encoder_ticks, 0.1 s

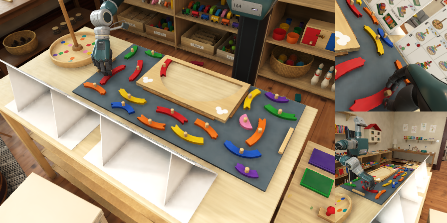R joints 73 74 -84 82 105 -46 -30, 566 -403 36, 0 0 -100, 87 50 0, 22, tips 15 28 125, 23 65 126, 6 65 125, -10 40 66, -22 39 60. Torso joints 581. Base. Camera 1186 395 780, -54 -42 -73, -57 82 -6
2882,2894,1098,2983,3238,1520,1701,22,15,28,125,23,65,126,6,65,125,-10,40,66,-22,39,60,581,0,0,2048

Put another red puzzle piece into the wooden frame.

2879,2892,1097,2981,3238,1523,1699,13,15,34,125,23,60,126,6,61,126,-10,40,66,-21,39,59,581,0,0,2048
